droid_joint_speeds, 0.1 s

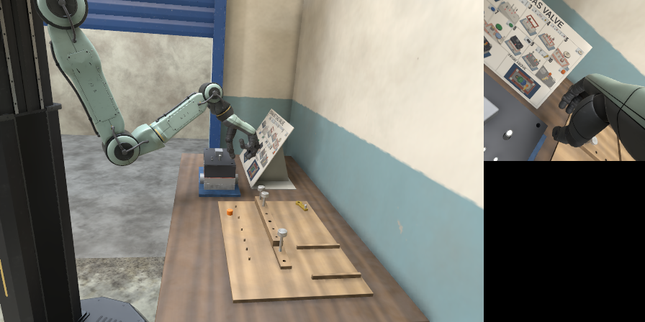R joints -43 13 113 -9 -89 12, 491 368 967, 1 1 -100, 88 47 1, 39, tips 20 27 149, 30 86 150, 8 86 149, -13 48 79. Torso joints 703. Base. Camera 748 -782 1343, -20 92 -32, 97 23 7

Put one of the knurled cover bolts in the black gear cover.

[0.63, 0.06, -0.35, 0.48, 0.31, -0.66, 0.66, 0.000, 0.000, 0.000, 0.000, 0.000, 0.000, 0.000, 0.000, 0.000, 0.000, 0.000, 0.000, 0.000, 0.000, 0.000, 0.00]
